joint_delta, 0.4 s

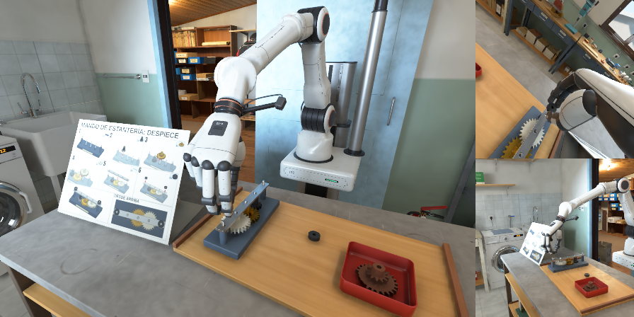R joints 10 17 97 14 38 -46, 715 -44 1007, 1 0 -100, 98 18 1, 19, tips 21 47 176, 34 88 178, 9 86 178, -14 60 80, -31 60 72. Torso joints 484. Base. Camera 1104 210 1306, -80 -46 -38, -49 87 -2

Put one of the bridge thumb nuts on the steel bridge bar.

R516520496549506415485t500509498i498493498m500497498r500501499l501500500 B500500500
